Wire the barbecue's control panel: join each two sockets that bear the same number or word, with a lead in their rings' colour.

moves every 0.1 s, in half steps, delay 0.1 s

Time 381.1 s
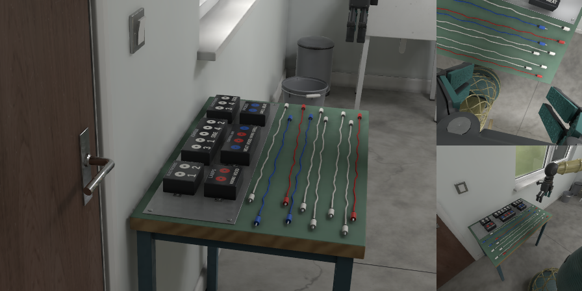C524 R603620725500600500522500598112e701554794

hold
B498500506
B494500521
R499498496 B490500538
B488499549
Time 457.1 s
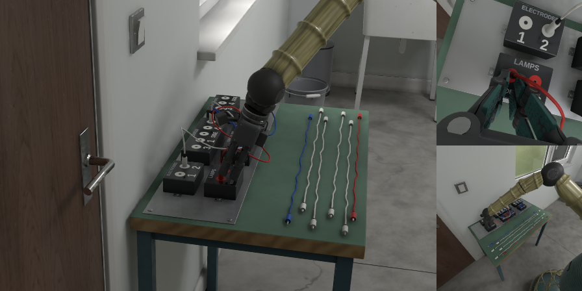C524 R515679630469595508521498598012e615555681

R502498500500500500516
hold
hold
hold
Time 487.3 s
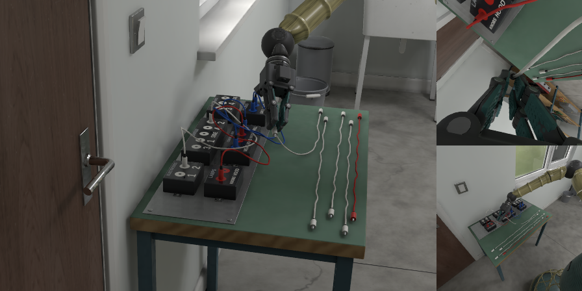C524 R540651649499566425593528523012e631562753

R441492603537470523500e497472466
R443494601540470525500e495476464
R443496599540470525500
R444496596537470523500
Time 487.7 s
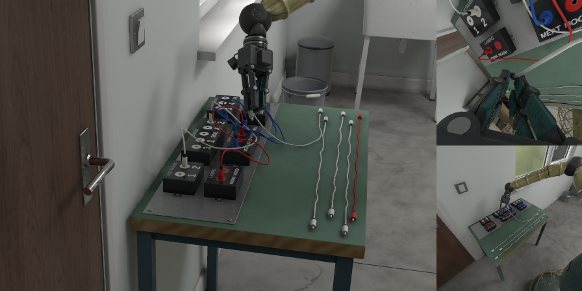C524 R527649671500584445579534551012e631557746

R446498596537470523500
R448500596540470525500
R452500591540470525500
R455500587539470523500e496492482
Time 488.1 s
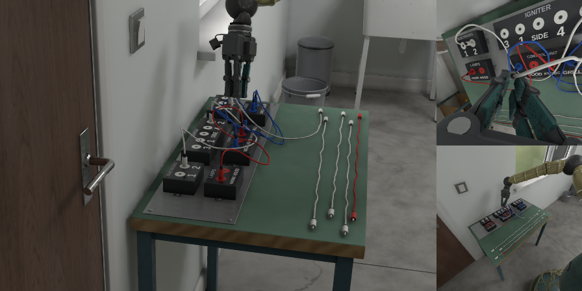C524 R516649692494595469559528576012e629554741

R457502583537470523500
R460508576538468525500
R467520567538468525500
R477536552537472523500
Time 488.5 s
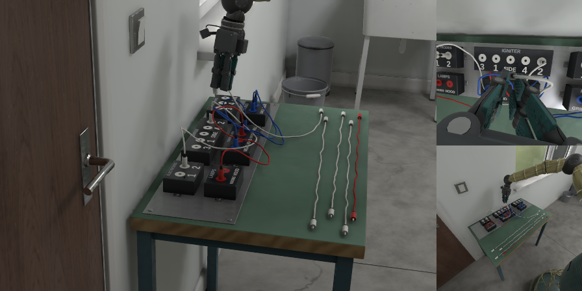C524 R507650708481598493535514593012e629553738

R490558528531476520500
R499572506524480515500
R502578500513488508500e481510480
R502572498506496503500e479522491
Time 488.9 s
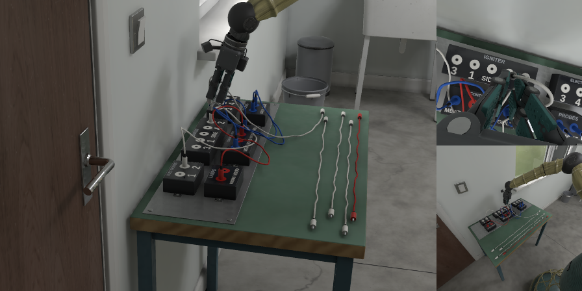C524 R506664712470595506521500598012e627552733

R500558500
R500538498
R502516498
hold
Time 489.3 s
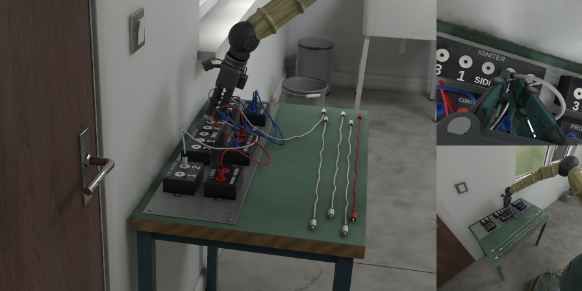C524 R506673712470595507521499598012e624555732

hold
hold
hold
hold
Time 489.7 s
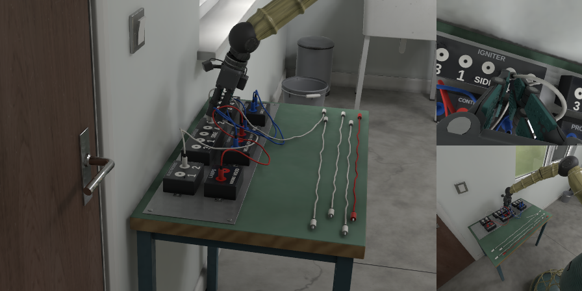C524 R506673712470595507521499598012e624555732

R500502498500500502500
R498504498501500504500
R498510500
R498516500500500502500
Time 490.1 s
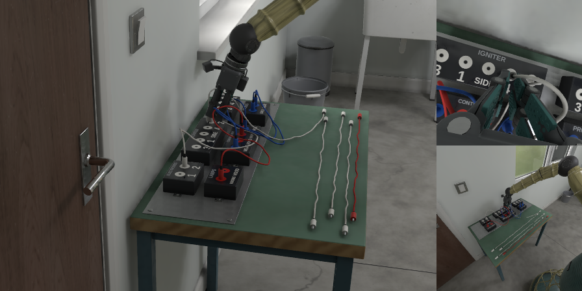C524 R506674712468595507521500598012e623555731

R498522500
R500524498
R502524498
R502522498
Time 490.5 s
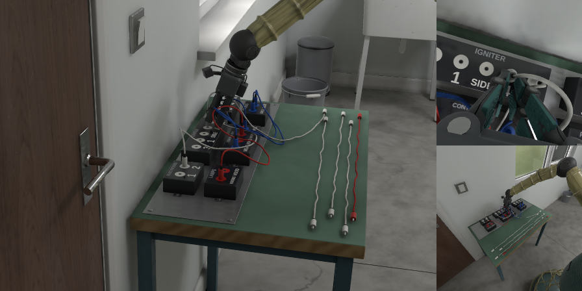C524 R506678712467594508521500598012e622557730

R502524498
R500526500
hold
hold
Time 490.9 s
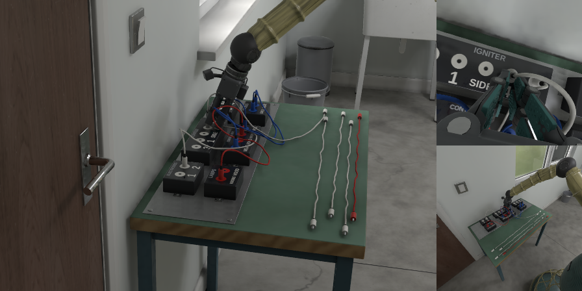C524 R506680712467594508521499598012e621557729

R502516498
R502512498
R502504498
R502498498
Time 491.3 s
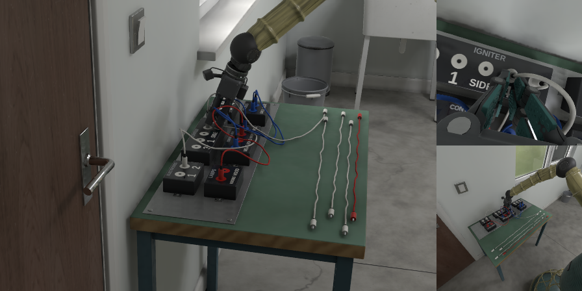C524 R506680712467594508521499598012e622557729

R502496498
hold
hold
R502496498498500502516
hold
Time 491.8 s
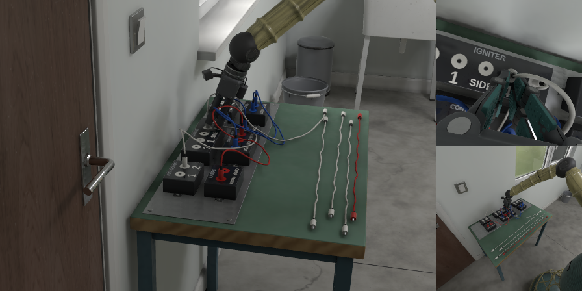C524 R506679712468594508521499598012e622557730

R502496498500500500500
hold
hold
hold
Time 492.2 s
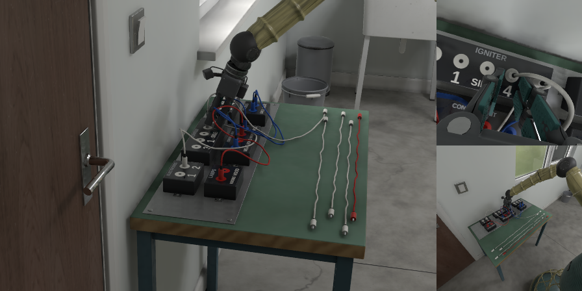C524 R506679712468594507521500598028e622557729

R500500500
hold
hold
hold
R506482499
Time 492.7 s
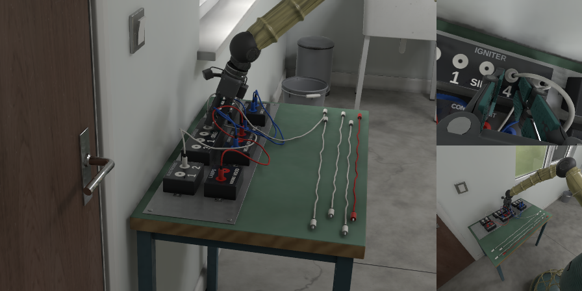C524 R506679712468594507521500598028e622557729

R510460499e520480511
R516434496
R522418495500498498500
R524410495505494491500
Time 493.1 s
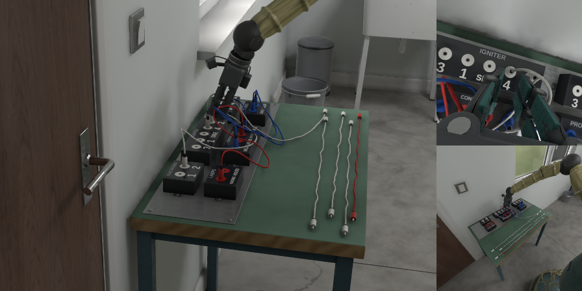C524 R509667712468594507521500598028e628550732

R524412501510488485500
R534432514515480476500e519482509
R548454530520474469500e514490510
R561476546523472465500e509492507
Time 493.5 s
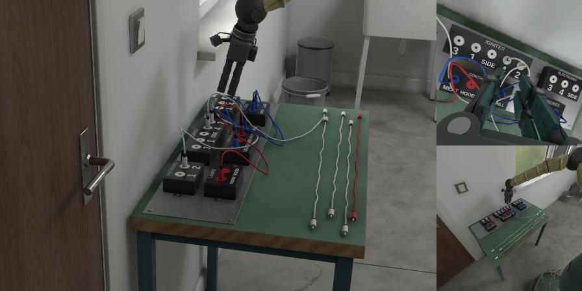C524 R517651715482597514506487599028e633544733

R572488553525470460500e509492505
R579494558525470460500e510490503
R583494561525470460500e514486502
R587494563525470460500e516484500
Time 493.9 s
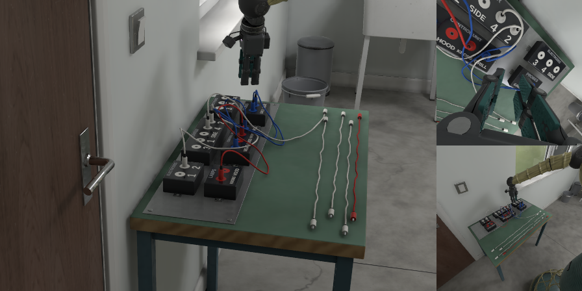C524 R533649727504595530478472593028e637542735

R589494565527470460500e518482498
R590494567527470460500
R590496567525470460500
R589496565525470460500e519478493
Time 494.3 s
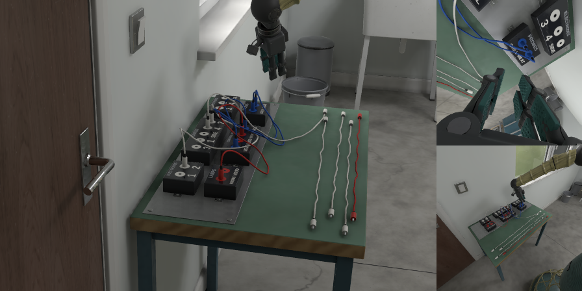C524 R552648741520585549449466579028e642537735

R591496564527470460500e519478493
R591496562527468460500e521478489
R589498561525470460500e518480485
R587506561525470460500e512484484
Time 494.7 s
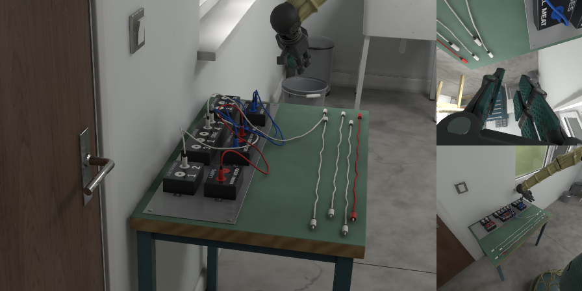C524 R572647755528567569424472558028e647532733

R585520559527470460500e502490482
R580540554527470460500e483502478
R573560549525470462500e463518477
R555580535521472465500e440538474
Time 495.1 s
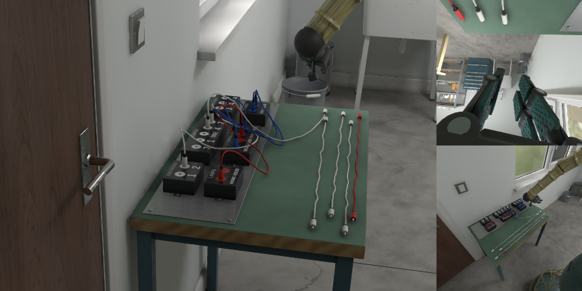C524 R589655767526544586407487535028e644532729

R537594523518478469500e424558472
R517594510513486480500e422568478
R504586501507492491500e436566488
R500564498501496496500e455550494
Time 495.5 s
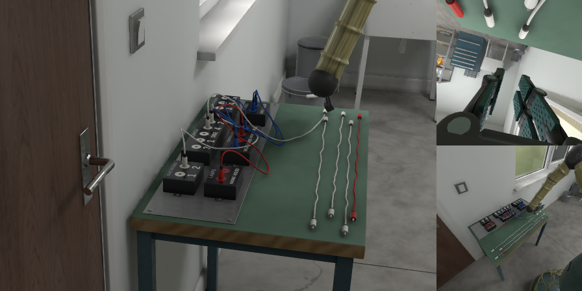C524 R594674770521531593403499523028e629546725

R502544498e472534500
R502520498e488516502
R500506500e498504502
Re500500502
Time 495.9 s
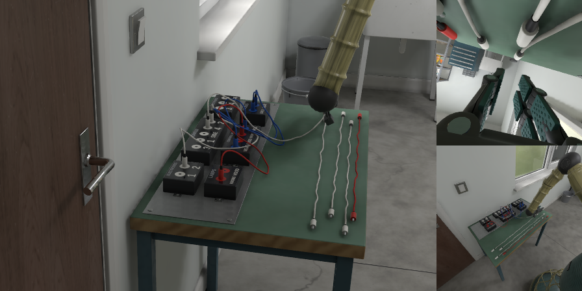C524 R594680770521531593402500522028e625550725

hold
R502500498500500500492
R502504500
R500510500
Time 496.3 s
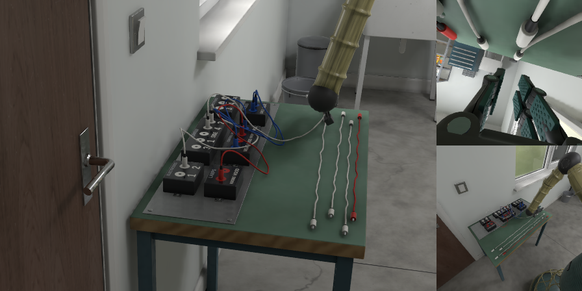C524 R594681770521531593402500522020e625550725

R498520500502500500500
R498526498
R500528498e484524504
R500526500
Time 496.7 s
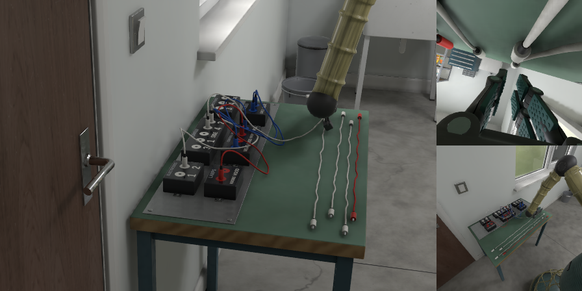C524 R594686770521530593402500522020e621555724

R500522502
R500514498
R502506498
hold
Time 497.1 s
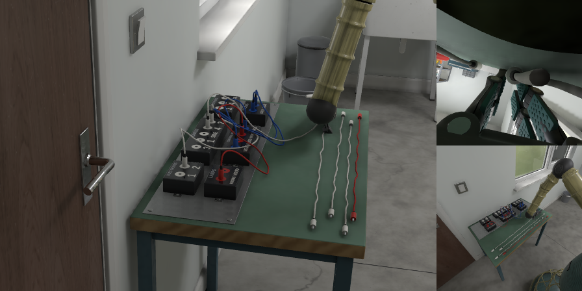C524 R594689770521530593402500522020e619558724

hold
hold
R500500500500500500480
hold
hold
